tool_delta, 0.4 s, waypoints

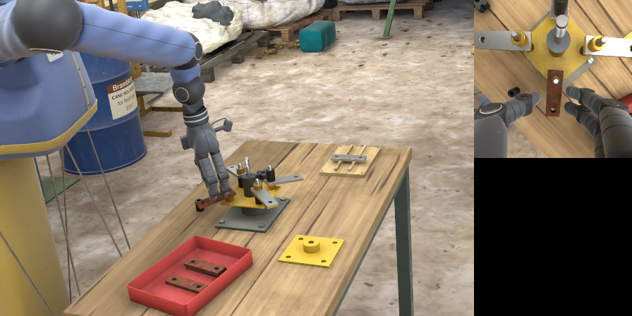R -148 709 1584, 9 100 4, 36 1 -93, 42, tips 0 -33 176, 15 31 178, -15 32 178. Base. Camera 816, -5 37 93, 99 12 0

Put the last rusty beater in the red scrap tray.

R498501523499501500499t500501500i500500500m500500500 B500500500
